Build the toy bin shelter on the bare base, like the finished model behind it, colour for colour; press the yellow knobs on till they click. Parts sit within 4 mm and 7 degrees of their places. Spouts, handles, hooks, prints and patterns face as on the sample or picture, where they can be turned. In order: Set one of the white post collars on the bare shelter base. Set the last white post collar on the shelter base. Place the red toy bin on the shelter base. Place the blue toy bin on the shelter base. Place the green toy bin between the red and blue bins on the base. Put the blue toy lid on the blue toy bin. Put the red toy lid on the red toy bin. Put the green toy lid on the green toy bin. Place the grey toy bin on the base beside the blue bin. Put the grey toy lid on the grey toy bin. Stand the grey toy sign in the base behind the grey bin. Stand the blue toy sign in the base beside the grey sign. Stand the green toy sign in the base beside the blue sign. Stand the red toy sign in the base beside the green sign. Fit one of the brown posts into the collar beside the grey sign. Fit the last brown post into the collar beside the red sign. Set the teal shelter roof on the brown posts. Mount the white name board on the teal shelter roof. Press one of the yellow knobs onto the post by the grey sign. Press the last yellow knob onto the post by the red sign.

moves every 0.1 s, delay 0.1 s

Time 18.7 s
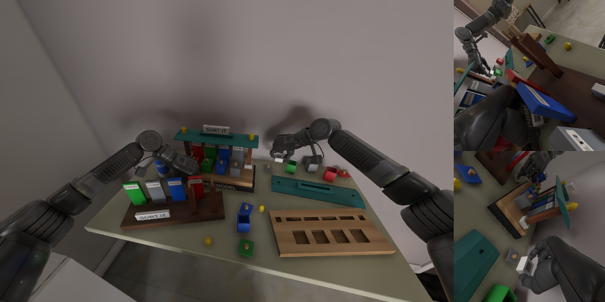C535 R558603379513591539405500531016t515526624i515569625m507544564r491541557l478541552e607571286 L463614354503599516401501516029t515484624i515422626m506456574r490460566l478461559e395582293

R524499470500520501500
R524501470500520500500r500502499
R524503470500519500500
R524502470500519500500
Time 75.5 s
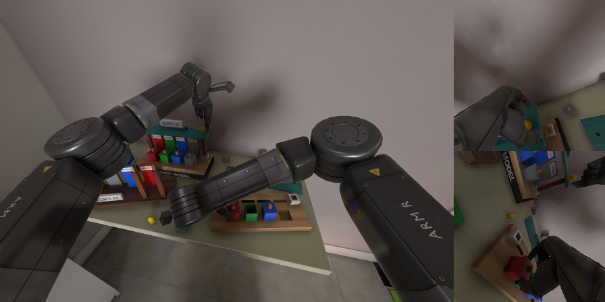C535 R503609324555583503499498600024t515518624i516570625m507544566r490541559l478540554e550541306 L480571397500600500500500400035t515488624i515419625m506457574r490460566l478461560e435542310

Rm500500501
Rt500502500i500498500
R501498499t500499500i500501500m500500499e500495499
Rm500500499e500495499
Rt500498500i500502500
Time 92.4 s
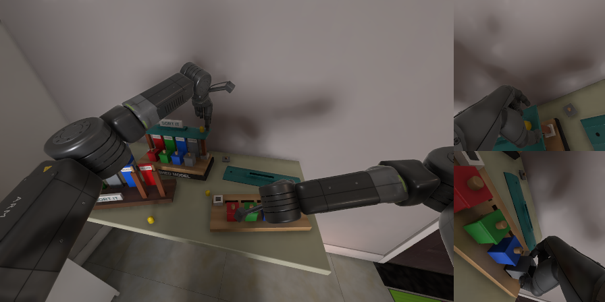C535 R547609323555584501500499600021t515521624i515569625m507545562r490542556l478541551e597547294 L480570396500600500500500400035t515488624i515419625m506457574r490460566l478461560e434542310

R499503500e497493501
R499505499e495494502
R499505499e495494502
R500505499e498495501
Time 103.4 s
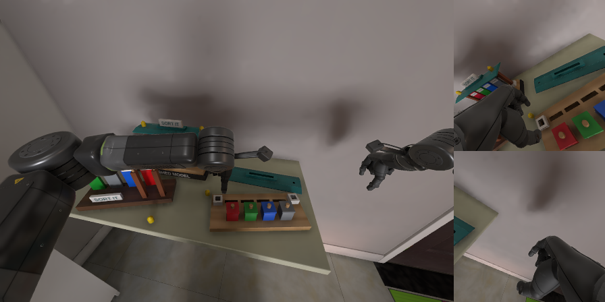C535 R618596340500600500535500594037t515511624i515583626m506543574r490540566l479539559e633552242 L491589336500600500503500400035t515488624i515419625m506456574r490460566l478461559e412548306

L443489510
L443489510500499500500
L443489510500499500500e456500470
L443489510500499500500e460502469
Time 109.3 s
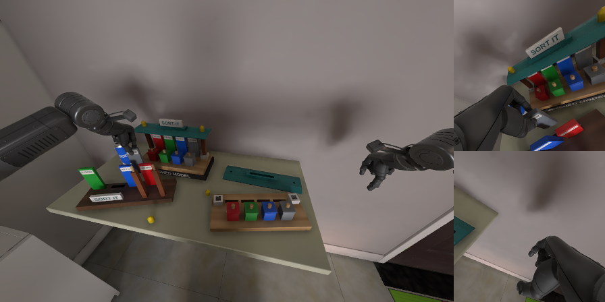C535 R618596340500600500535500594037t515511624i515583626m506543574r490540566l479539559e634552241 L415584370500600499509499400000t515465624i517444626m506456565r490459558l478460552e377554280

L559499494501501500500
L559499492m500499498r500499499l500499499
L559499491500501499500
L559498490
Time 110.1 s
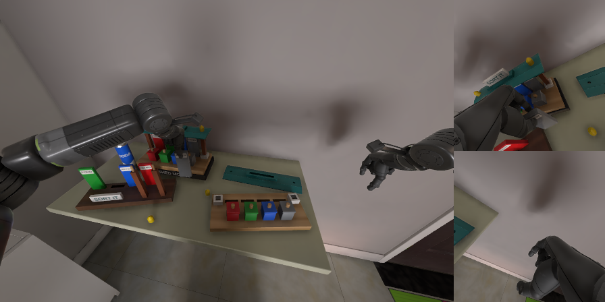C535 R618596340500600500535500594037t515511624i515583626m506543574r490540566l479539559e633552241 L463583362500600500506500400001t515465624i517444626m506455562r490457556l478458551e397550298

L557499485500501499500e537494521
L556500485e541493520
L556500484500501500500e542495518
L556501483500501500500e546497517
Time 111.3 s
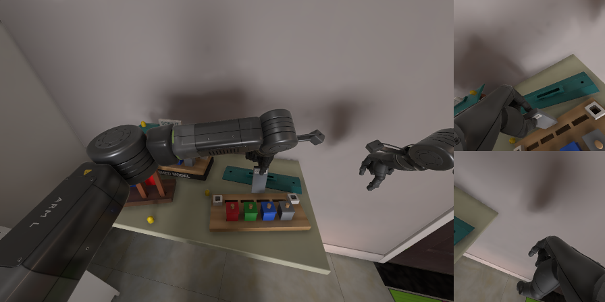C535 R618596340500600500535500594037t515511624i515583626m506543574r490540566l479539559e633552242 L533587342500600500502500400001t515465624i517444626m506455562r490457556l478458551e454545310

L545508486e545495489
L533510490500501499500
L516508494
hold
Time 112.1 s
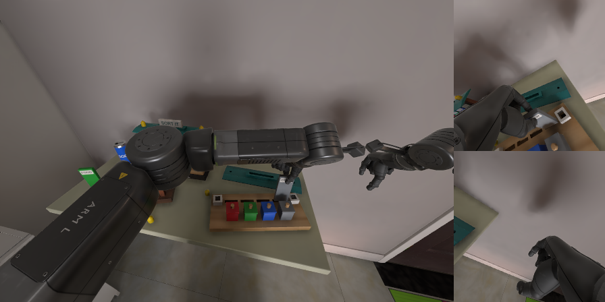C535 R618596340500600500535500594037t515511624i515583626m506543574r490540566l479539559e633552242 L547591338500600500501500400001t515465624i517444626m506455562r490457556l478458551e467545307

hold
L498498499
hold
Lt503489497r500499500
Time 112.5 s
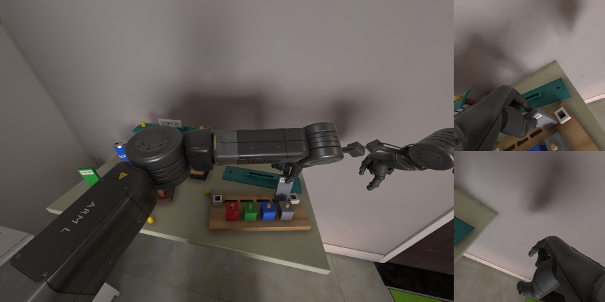C535 R618596340500600500535500594037t515511624i515583626m506543574r490540566l479539559e633552242 L547590338500600500501500400001t515465624i517444626m506455562r490457556l478458551e467545307

hold
hold
L499499499501498501500
L498500499502495502500
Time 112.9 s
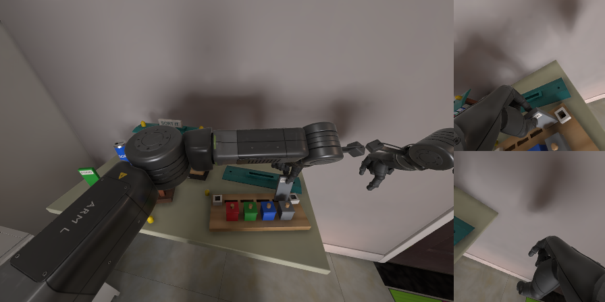C535 R618596340500600500535500594037t515511624i515583626m506543574r490540566l479539559e633552242 L547590338500600500501500400001t517465625i517444626m506455562r490457556l478458551e467545307

L498501499502495502500
hold
L499501499
L499502499
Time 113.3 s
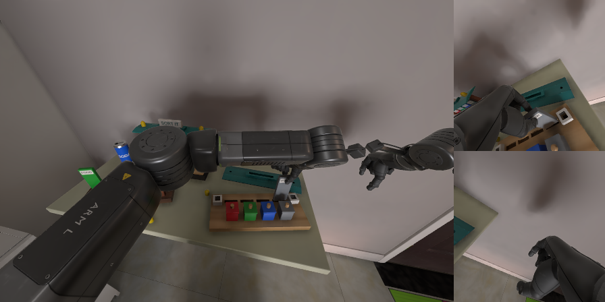C535 R618596340500600500535500594037t515511624i515583626m506543574r490540566l479539559e633552242 L547591338498600502506502400001t517465625i517444626m506455562r490457556l478458551e469545306

L499504498
L499504498
L499505498
L499499499
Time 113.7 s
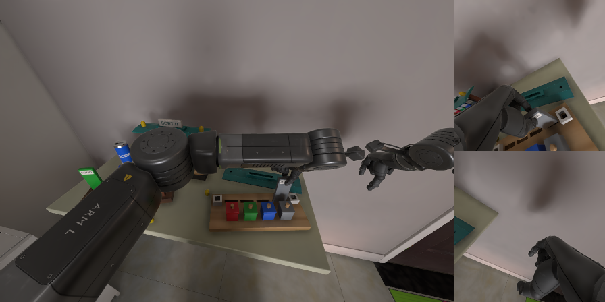C535 R618596340500600500535500594037t515511624i515583626m506543574r490540566l479539559e633552242 L547593338498600502506502400001t517465625i517444626m506455562r490457556l478458551e469546307

hold
hold
Lt501488496
hold
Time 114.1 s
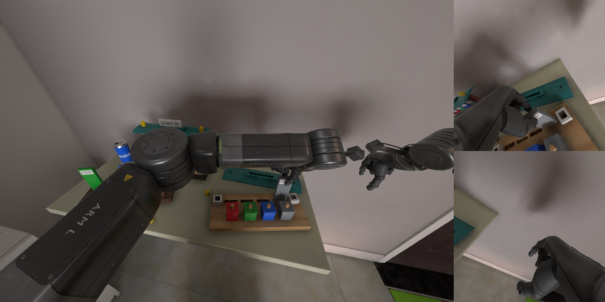C535 R618596340500600500535500594037t515511624i515583626m506543574r490540566l479539559e633552242 L547593338498600502506502400001t516465624i517444626m506455562r490457556l478458551e469546306

hold
L499495499
L499493499
L499494499
hold
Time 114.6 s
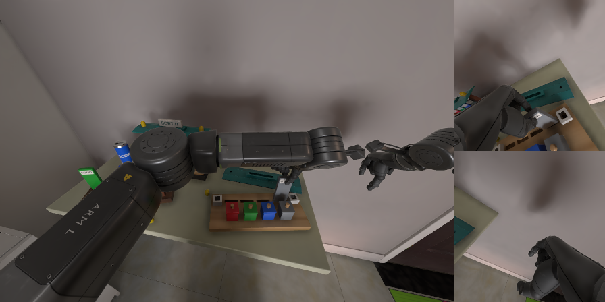C535 R618596340500600500535500594037t515511624i515583626m506543574r490540566l479539559e633552242 L547591338498600502506502400001t516465624i517444626m506455562r490457556l478458551e469545306

hold
hold
L499499499500502500500
L499500499500504500500
L498501499
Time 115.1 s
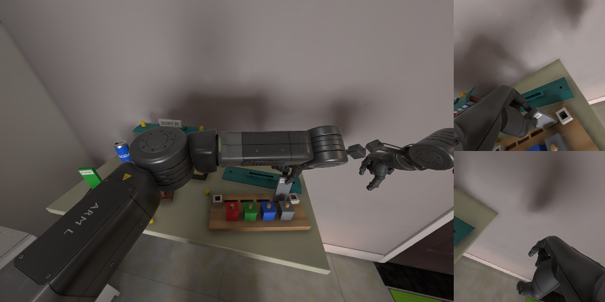C535 R618596340500600500535500594037t515511624i515583626m506543574r490540566l479539559e633552242 L547591338498600502504502400001t516465624i517444626m506455562r490457556l478458551e469545306

L498503499501502500500
L499504499
L499505499500500500500
L499504499
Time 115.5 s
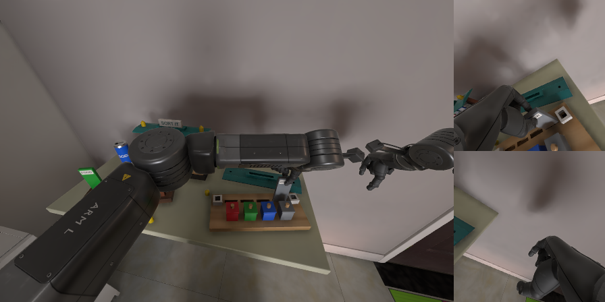C535 R618596340500600500535500594037t515511624i515583626m506543574r490540566l479539559e633552242 L547593338498600502501502400001t516465624i517444626m506455562r490457556l478458551e468546307

L499504499
L499504499
L499504499
L498502499
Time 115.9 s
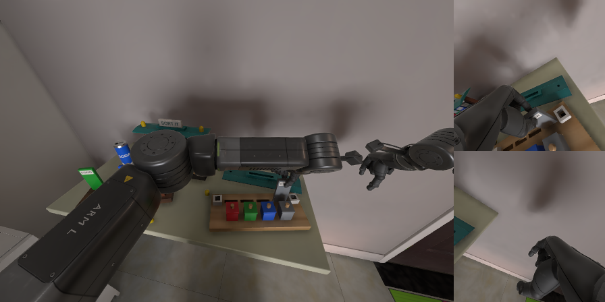C535 R618596340500600500535500594037t515511624i515583626m506543574r490540566l479539559e633552242 L547595338498600502502502400001t516465624i517444626m506455562r490457556l478458551e468547307

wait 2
L499499499
hold
Lt500494498i500506498
L499498499t500501500i500501500
Li500499500
Lt500501500i500498500
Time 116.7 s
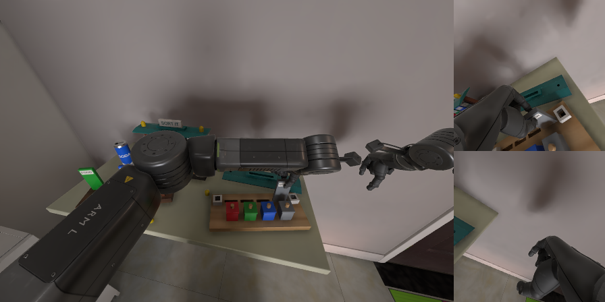C535 R618596340500600500535500594037t515511624i515583626m506543574r490540566l479539559e633552242 L547596338498600502502502400003t516467625i516443626m506455562r490457556l478458551e468548307

Lt500501500i500498500
Lt500502500i500497500
L499491499t500508500i499491500m500501504r500502504l500501503
L499479499t500509500i499489500r500501503
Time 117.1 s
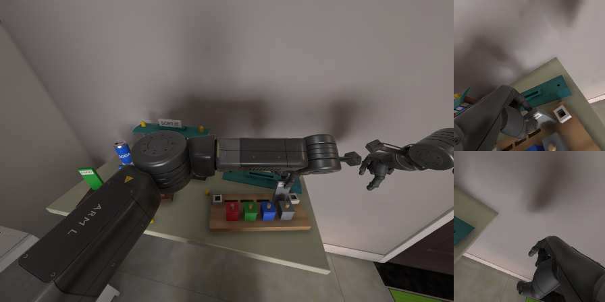C535 R618596340500600500535500594037t515511624i515583626m506543574r490540566l479539559e633552242 L547595338498600502502502400008t516470625i516438626m506455563r490457557l478459552e468547307

L487474500t499507500m500501508r500502507l501502506
L468479503m500500505r500500504e472488506
L451485506500499500500m500499504r500500504l500500503e455491509
L442488507m500500502r500500502l500500502e448493508
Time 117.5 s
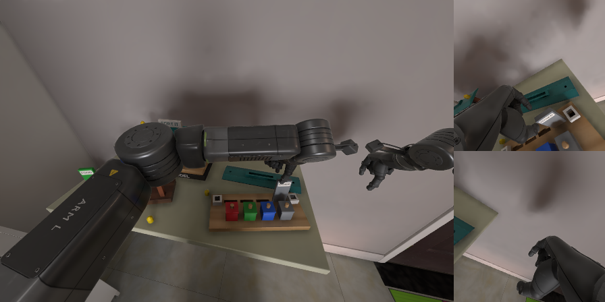C535 R618596340500600500535500594037t515511624i515583626m506543574r490540566l479539559e632552242 L536587340498600502502502400019t515477625i516429626m506456570r490459563l478461557e457543309

L441491506499499500500m500500502r500500502e446495505
L442492506500499500500m500500502
L442493506500498500500m500500502r500501501l501500501
L442493507r500501501
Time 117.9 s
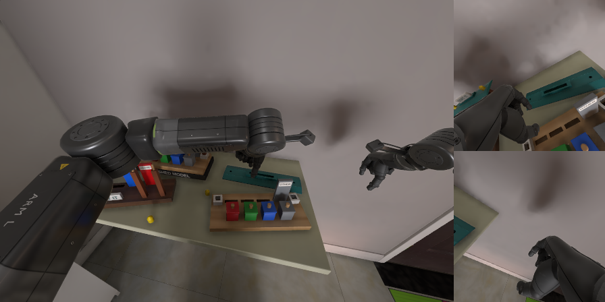C535 R618596340500600500535500594037t515511624i515583626m506543574r490540566l479539559e633552241 L513583343499600502504502400019t515477625i516429626m506456573r490459565l478461559e435542310

L441493507499499500500
L441493507m500500501e447500487
L441493506499499500500e450500484
L441493506e452501481
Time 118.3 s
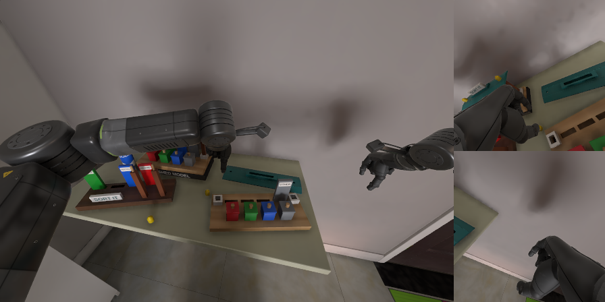C535 R618596340500600500535500594037t515511624i515583626m506543574r490540566l479539559e633552242 L490581346499600501505502400019t515477625i516429626m506456574r490460566l479461559e414542306

L442494506500499500500e452504478
L441493507500499500500e456504476
L441493507500498500500e458505474
L442493507e461504472
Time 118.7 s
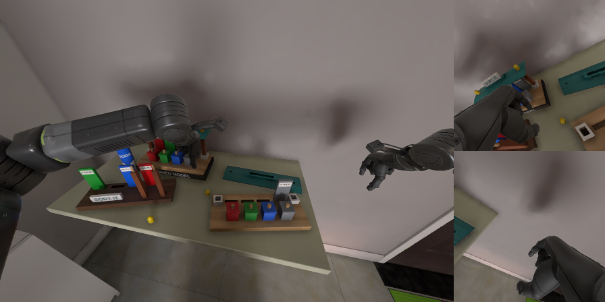C535 R618596340500600500535500594037t515511624i515583626m506543574r490540566l479539559e633552242 L467579349499600501507501400019t515477625i516429626m506456574r490460566l479461559e395544297

L442494507500499499500
L441493507499499499500
L440496506
L441498506500499500500
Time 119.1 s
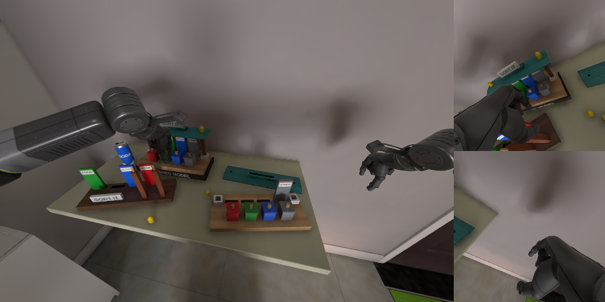C535 R618596340500600500535500594037t515511624i515583626m506543574r490540566l479539559e633552242 L443577353500600500508500400019t515477625i516429626m506456574r490460566l479461559e381547285

L442503507500499500500
L442508507500498500500e479508472
L443514507e481508472
L444518506
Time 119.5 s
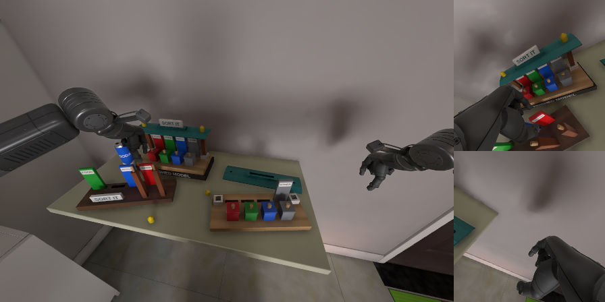C535 R618596340500600500535500594037t515511624i515583626m506543574r490540566l479539559e634552242 L423579356500600500510500400019t515477625i516429626m506456574r490460566l479461559e374550276

L453521505500499500500
L464522504
L478516502
L490508501
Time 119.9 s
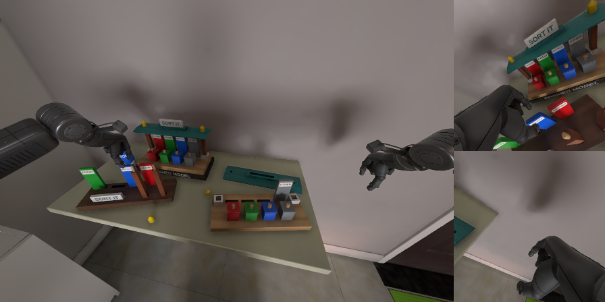C535 R619596340500600500535500594037t515511624i515583626m506543574r490540566l479539559e634552242 L405588358501600500511500401019t515477625i516429626m506456574r490460566l479461559e369555267

hold
hold
hold
hold
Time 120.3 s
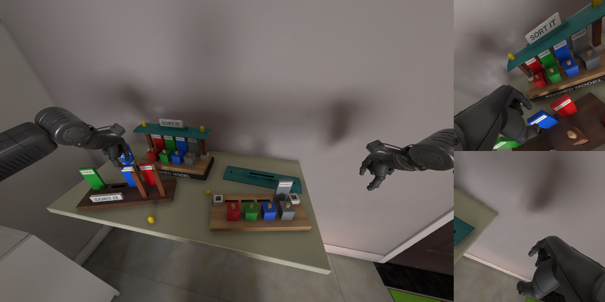C535 R618596340500600500535500594037t515511624i515583626m506543574r490540566l479539559e634552242 L405589359500600500511500401019t515477625i516429626m506456574r490460566l479461559e368555267

hold
hold
L501499499
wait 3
L500507500t500494500i500507500
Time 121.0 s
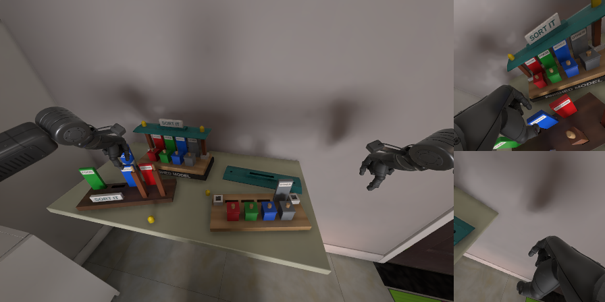C535 R618596340500600500535500594037t515511624i515583626m506543574r490540566l479539559e634552242 L405589358500600500511500401019t515477625i516429626m506456574r490460566l479461559e368555267

L500514500
L499517500t500494500i500507500
L499514500t500495500i500508500
L500508499t500495500i500507500
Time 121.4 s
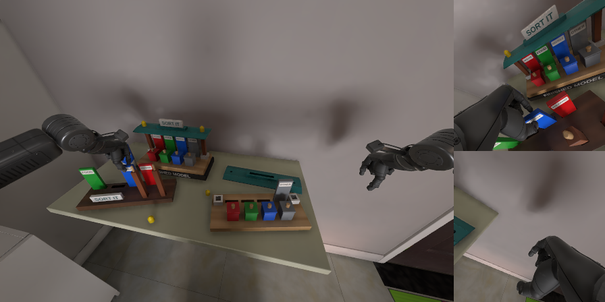C535 R618596340500600500535500594037t515511624i515583626m506543574r490540566l479539559e634552242 L405595359500600500511500401008t515470625i516438626m506456574r490460566l479461559e368557266

Lt500495499i501508499
Lt500495500i501508499
Lt500499499i501504499
Lt500494498i501507497m500500499l500500499
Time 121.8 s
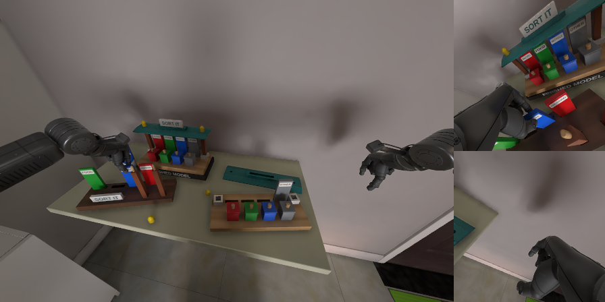C535 R618596340500600500535500594037t515511624i515583626m506543574r490540566l479539559e634552242 L405596359500600500511500401002t515467625i516444626m506456574r490460566l479461559e368557266

L499497500t501489496i502510496m500500497r500500497l500500497
L499487500t502486496i502511496l501500497
L500474501m500500497r500500497
L503468508500501500500t501488497m500500497r500500497l501499498
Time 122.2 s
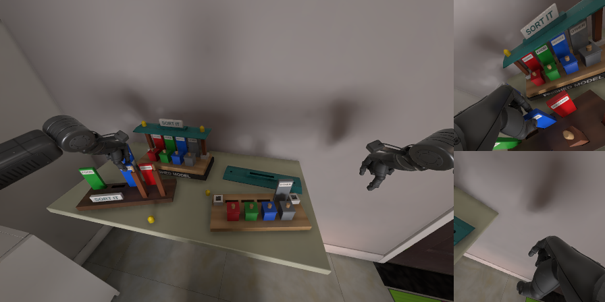C535 R619596340500600500535500594037t515511624i515583626m506543574r490540566l479539559e634552242 L405593359500600500511500401001t515466624i517444626m506456571r490460563l479461557e368556266

L507470518t501489497m500500497l500500498e511488520
L521482527m500500497r500500497l500500498e518490531
L536492530500501500500m500500497r500499497l500500498e524491537
L550499522
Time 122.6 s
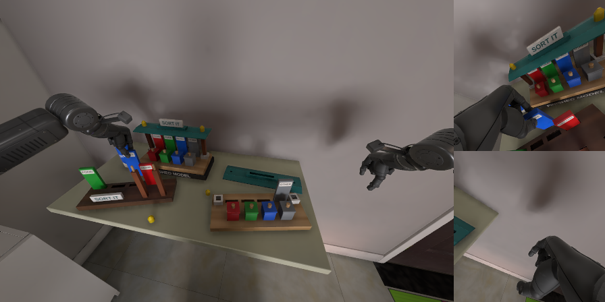C535 R619596340500600500535500594037t515511624i515583626m506543574r490540566l479539559e634552242 L413583368501600500509499400001t515466624i517444626m507456567r490460559l479460554e375552278

L555498511501501500500m500500497r500499498l500499498
L558500500
L558499495500501500500
L557499491500502500500t502489497m500499498r500499499l500499499e522492521
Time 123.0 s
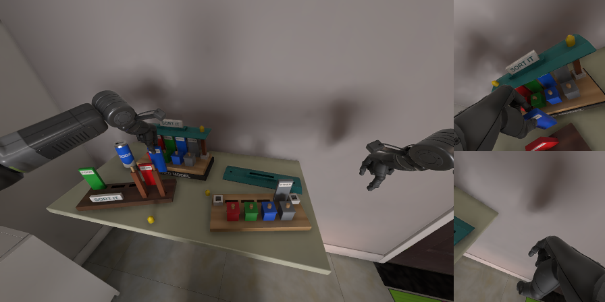C535 R618596340500600500535500594037t515511624i515583626m506543574r490540566l479539559e633552242 L433584371500600500509500400001t515466624i517444626m507456565r490459557l478459552e382551286

L557500488
L555499486
L556499484500501500500r499499499
L555499483
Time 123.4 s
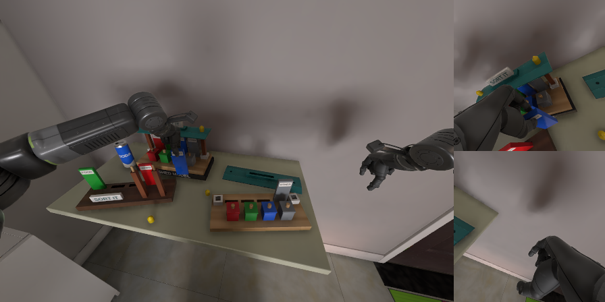C535 R618596340500600500535500594037t515511624i515583626m506543574r490540566l479539559e633552241 L456584366500600500507500400001t515466624i517444626m507455563r490458557l478458551e391548294

L555500482500502500500e531493519
L554500481
L554499481
L554500480500501499500
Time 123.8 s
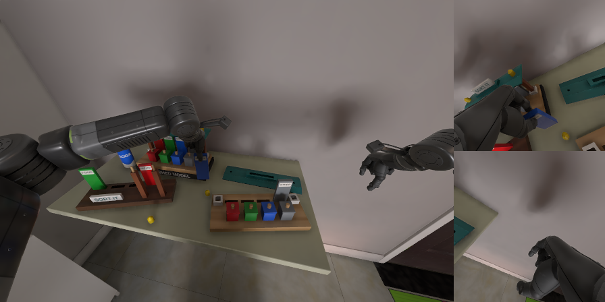C535 R618596340500600500535500594037t515511624i515583626m506543574r490540566l479539559e633552242 L481584358500600500505500400001t515466624i517444626m507455563r489457556l478458551e408546304

L554501479500502499500
L553502478e542494513
L553503478500501500500
L554503479500501500500
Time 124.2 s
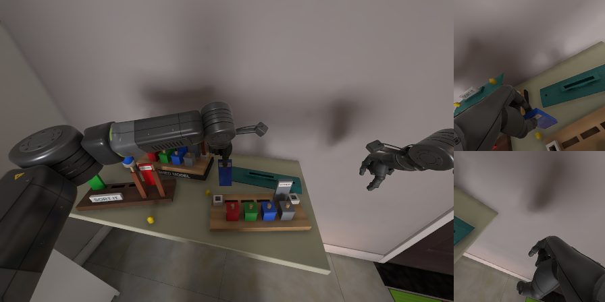C535 R618596340500600500535500594037t515511624i515583626m506543574r490540566l479539559e633552241 L500585350500600500503500400001t515466624i517444626m507455563r489457556l478458551e420545308

L554503479
L553504479500501500500
L550506480e550500501
L541509483500501499500e541502499
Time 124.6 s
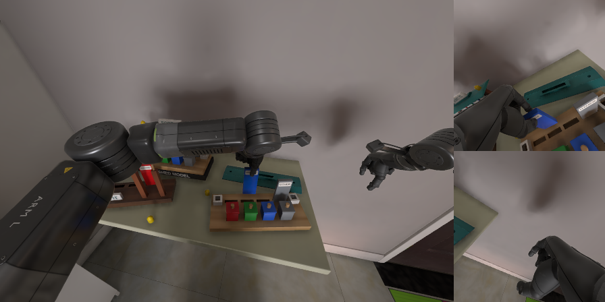C535 R618596340500600500535500594037t515511624i515583626m506543574r490540566l479539559e633552241 L522587342500600500502500400001t515466624i517444626m507455563r489457556l478458551e440544311

L530510488e530503498
L515506493501501499500
L504503497
hold
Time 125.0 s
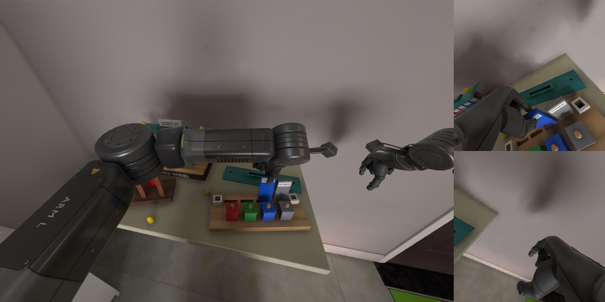C535 R618596340500600500535500594037t515511624i515583626m506543574r490540566l479539559e633552242 L532591338500600500501500400001t515466624i517444626m507455563r489457556l478458551e452545311

hold
hold
hold
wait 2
L498499498
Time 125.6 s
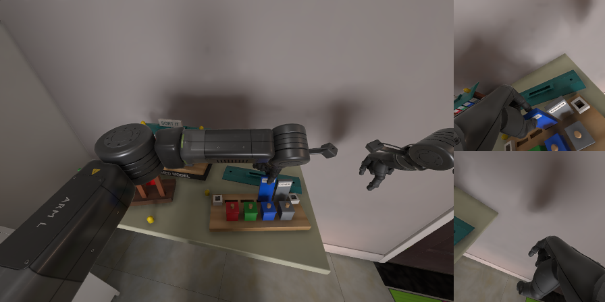C535 R618596340500600500535500594037t515511624i515583626m506543574r490540566l479539559e633552242 L532591338501600501501501400001t515466624i517444626m507455563r489457556l478458551e452545311

hold
hold
Lt503489497
hold
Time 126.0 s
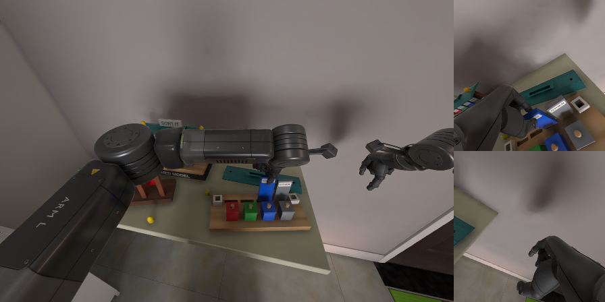C535 R618596340500600500535500594037t515511624i515583626m506543574r490540566l479539559e633552242 L532591338501600501501501400001t516466624i517444626m507455563r489457556l478458551e452546311

L499499500500498501500
L499500500501495501500
L499501500501495501500
hold
